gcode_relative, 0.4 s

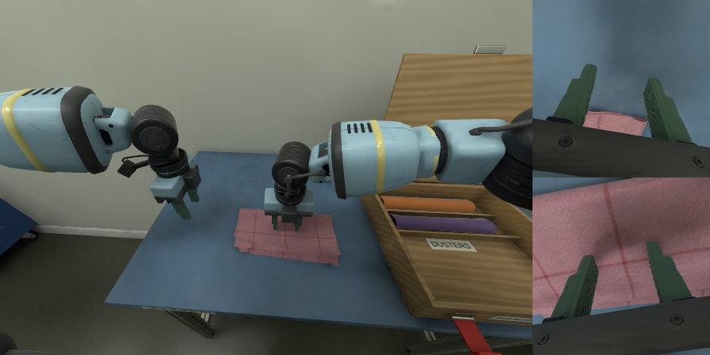R 483 -23 29, 0 -1 -100, 3 -100 1, 47. L 477 225 94, 0 -1 -100, 100 0 0, 46. Base. Head 5 42. Camera 207 7 449, 74 6 -67, 9 -100 0

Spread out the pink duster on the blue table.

T1 G91 G1 X0.2 Y1.4 Z-5.7 A0.0 B0.0 C-1.9 S47.4
T2 G91 G1 X-0.3 Y2.3 Z0.8
